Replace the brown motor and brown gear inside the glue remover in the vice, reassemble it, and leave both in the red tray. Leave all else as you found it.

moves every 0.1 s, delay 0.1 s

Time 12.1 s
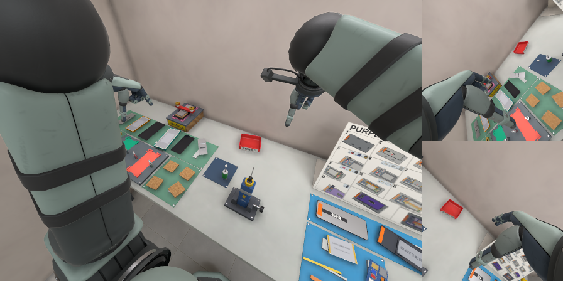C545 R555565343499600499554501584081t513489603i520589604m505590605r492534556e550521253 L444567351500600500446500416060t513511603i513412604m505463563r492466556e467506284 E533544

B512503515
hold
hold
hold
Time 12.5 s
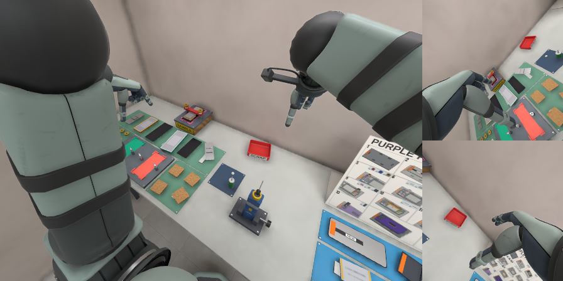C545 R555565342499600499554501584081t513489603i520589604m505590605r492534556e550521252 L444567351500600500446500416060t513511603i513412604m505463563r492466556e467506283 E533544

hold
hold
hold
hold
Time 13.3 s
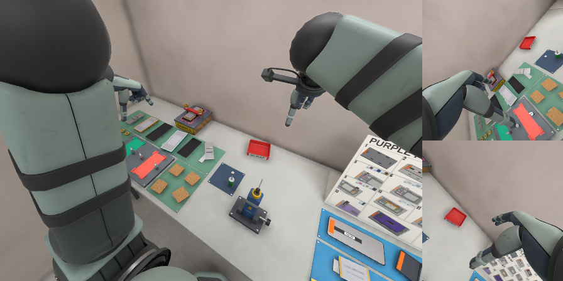C545 R555565343499600499554501584081t513489603i520589604m505590605r492534556e550521254 L445567351500600501446501416060t513511603i513412604m505463563r492466556e467506285 E533544

E471509
E439519
E411529
E397533
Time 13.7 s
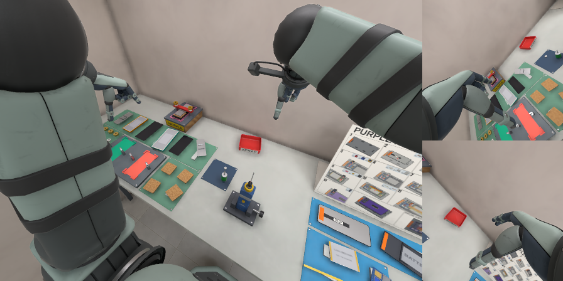C547 R543565349499600499545501589081t513489603i520589604m505590605r492534556e547521260 L432566345500600500455500410060t513511603i513412604m505463563r492466556e462506281 E527546

E403531
E428523
hold
hold
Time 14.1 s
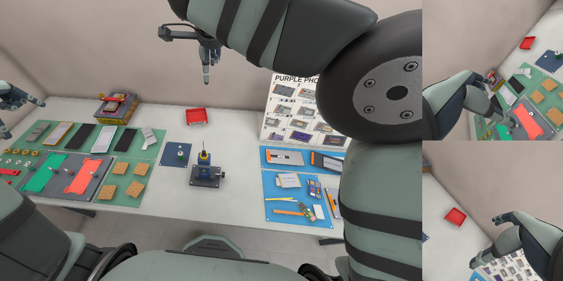C554 R492562358500600499506501600081t513489603i520589604m505590605r492534556e532518279 L392564311500600501495501400060t513511603i513412604m505463563r492466556e445504264 E503554

hold
hold
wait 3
L501500499
L501506502500500498500
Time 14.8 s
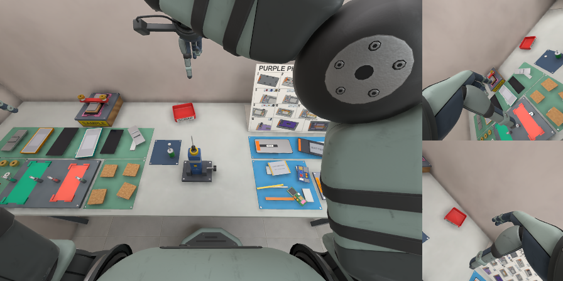C555 R485562358500600499499501600081t513489603i520589604m505590605r492534556e529518281 L387563304500600501501501400060t513511603i513412604m505463563r492466556e443503261 E500555

L502515506501500495500e489502503
L504526510501499492500e483503503
L507537514501498488500e476505505
L512547517500498485500e469507507
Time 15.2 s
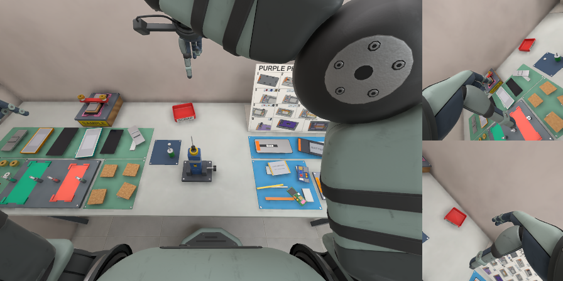C555 R485562358500600499499501600081t513489603i520589604m505590605r492534556e529518281 L388570307507600501502501400060t513511603i513412604m505463563r492466556e439504262 E500555

L519553518500498484500e465510507
L528558517500498482500e462514507
L537559514500498481500e459518506
L546555512499498481500e458521505
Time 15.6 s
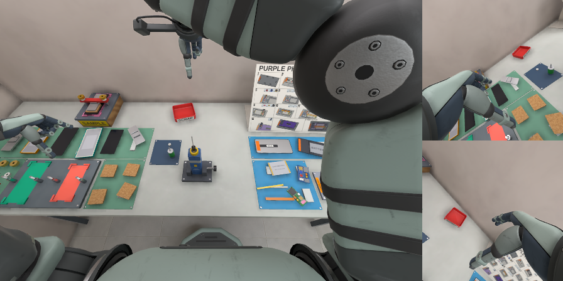C555 R485562358500600499499501600081t513489603i520589604m505590605r492534556e529518281 L397594315532595502505500400060t513511603i513412604m505463563r492466556e424508264 E500555

L554548509499498481500e458524503
L561541505499499481500e458528501
L563530502499500483500e461529499
L563519499499501485500e464531497
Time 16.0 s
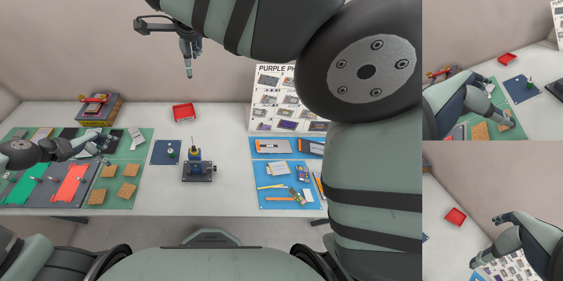C555 R485562358500600499499501600081t513489603i520589604m505590605r492534556e529518281 L420616320559581501507496400060t513511603i513412604m505463563r492466556e406519265 E500555

L559508497500502487500e469530496
L555500496502502488500e472530495
L546494495503502491500e477528494
L538491495503502493500e481524494
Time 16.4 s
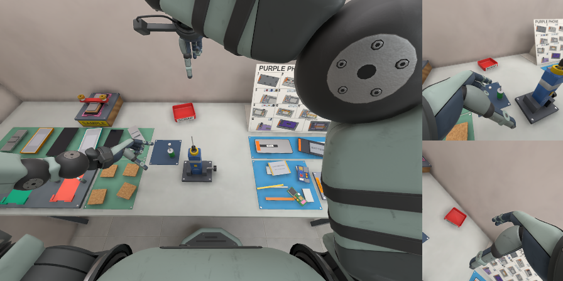C555 R485562358500600499499501600081t513489603i520589604m505590605r492534556e529518281 L447621320574567499503495400060t513511603i513412604m505463563r492466556e391532263 E500555

L529489495503502494500e485520495
L521490496502501495500e489516496
L514492497502501497500e493511497
L507496498e497506499
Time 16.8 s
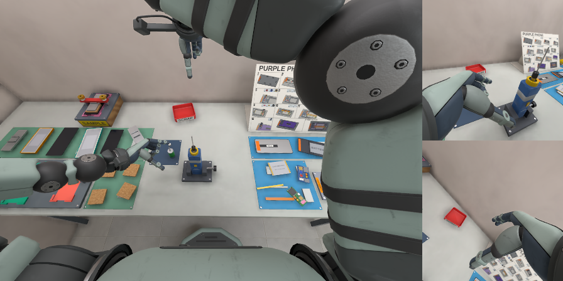C555 R485562358500600499499501600081t513489603i520589604m505590605r492534556e529518281 L461617318580559500501499400060t513511603i513412604m505463563r492466556e385541261 E500555

Le499502500
hold
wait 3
L501499498
hold
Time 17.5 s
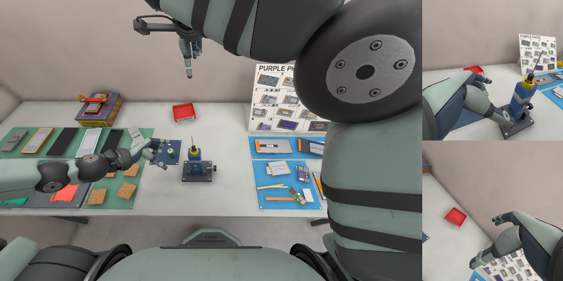C555 R485562358500600499499501600081t513489603i520589604m505590605r492534556e529518281 L462616318581559500500500400060t513511603i513412604m505463563r492466556e384542260 E500555

L502499498
hold
L501499499
R502500498t500501500i500496501m500499500 L501499499t500499500i500501500
R504508493500500503500t500504501i500493501m500496500 L507502500500500499500t500496501i500505501
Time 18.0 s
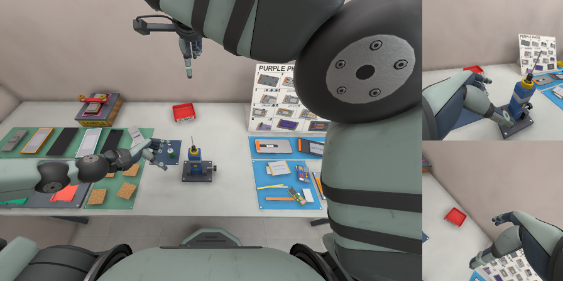C555 R485562358500600499499501600081t513489603i520589604m505590605r492534556e529518281 L462616317581559500500500400060t513511603i513412604m505463563r492466556e384542260 E500555

R507518485500500506500t500507501i500490501m500492500 L514506501500500497500t500493501i500507498
R512528478500500509500t500510501i500490500m500490500 L523510503500500496500t500491498i500508493
R514535471500501512500t500511501i500489500m500489500 L529512504501500495500t500489493i500508490
R514538468499500513500t500511500i500496500m500489500 L525513503501499495500t500489488i500508487
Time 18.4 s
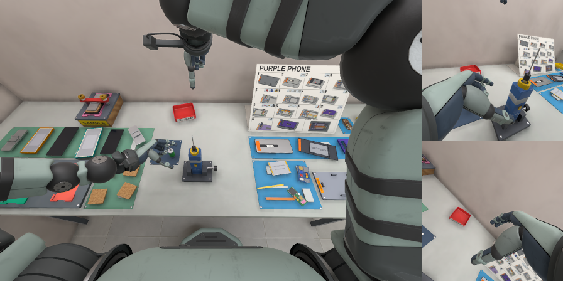C555 R487569352492600499499501600072t513496604i520579606m505583605r492534556e543516283 L468618319583556500500500400048t513504604i513422604m505463563r492466556e385547267 E500555

R513540467499500513500t500509500i500496500m500495500 L517513502500499496500t500491489i500503494
R511540466500500513500t500503500i500496500m500495500 L509508500500500497500t500496494i500503495
R511541466500500514500i500501500m500499500 Lt500497499i500502500
R511541467499500514500t500511499i500496500m500494499r500500499 Lt500491500i501511497m500500498r500500498
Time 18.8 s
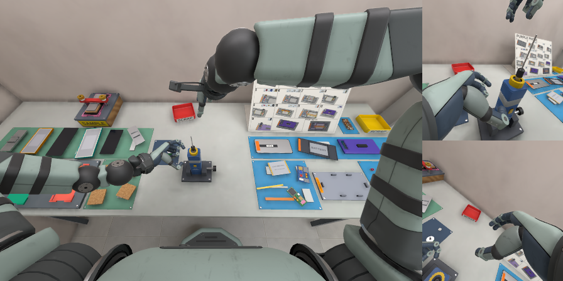C555 R491586338472596500500500600053t513507605i520572605m505573605r492534556e563519286 L476624320586551500500500400033t513492593i513429593m505463563r492466556e386555276 E500555

R511541468499500513500t500499500i500499500m500499500r500500499 Lt500499498i500500499m500500499r499500500
R510542469500500513500t500501500m500498500r501500500e522527515 Lt500494499i500505499m500500499r500500499
R507541472500500512500r500500501e517531518 Lt499504498i499495500m500500501r500500501
R503534479500500510500e510529517 Lt500503499
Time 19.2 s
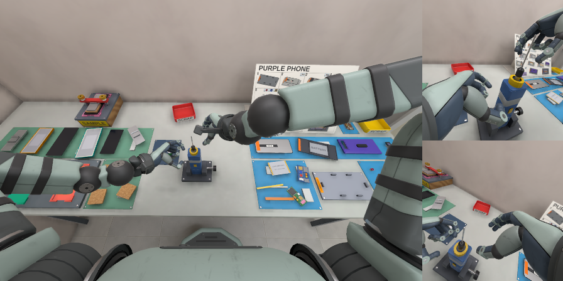C555 R495604325453588500500501600048t513509605i520570605m505570605r492534555e575528292 L476624320587550500500500400027t513488592i513434591m505463561r491466555e386556277 E500555

R499527485500500508500 Lt500504499
R498516492500500505500 Li500498500
hold
hold
